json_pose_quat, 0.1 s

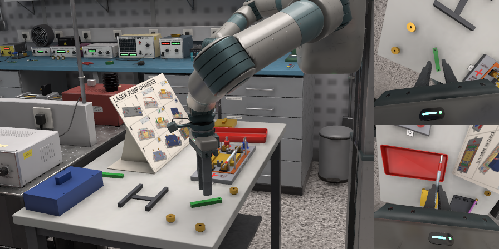R 446 -358 108, 0 -1 -100, 100 -9 0, 8. L 405 298 52, 0 0 -100, 41 -91 0, 34. Base. Camera 223 1533 633, 17 -94 -29, -99 -16 -5
{"right": {"position": [0.446, -0.358, 0.108], "rotation": [0.003, 0.739, 0.674, -0.003], "gripper": 0.008}, "left": {"position": [0.405, 0.298, 0.052], "rotation": [0.000, 0.977, 0.211, 0.000], "gripper": 0.034}, "base": [0.000, 0.000, 0.000]}

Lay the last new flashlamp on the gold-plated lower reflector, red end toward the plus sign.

{"right": {"position": [0.435, -0.286, 0.114], "rotation": [0.003, 0.753, 0.658, -0.003], "gripper": 0.006}, "left": {"rotation": [0.001, 0.977, 0.211, -0.001]}}
